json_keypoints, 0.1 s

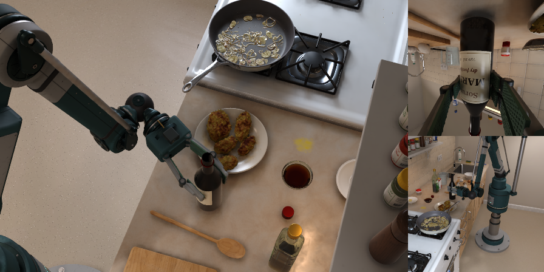R 670 -44 1041, 27 -96 -8, 96 27 -1, 72. Camera 448 -535 2349, 18 43 -89, 90 -43 -2
{"arm": {"points": [637.8, 71.2, 1050.9, 625.9, -56.5, 1041.3, 714.6, -31.4, 1040.6]}}

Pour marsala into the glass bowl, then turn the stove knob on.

{"arm": {"points": [638.3, 71.1, 1045.4, 629.8, -55.1, 1034.8, 709.5, -33.4, 1034.1]}}
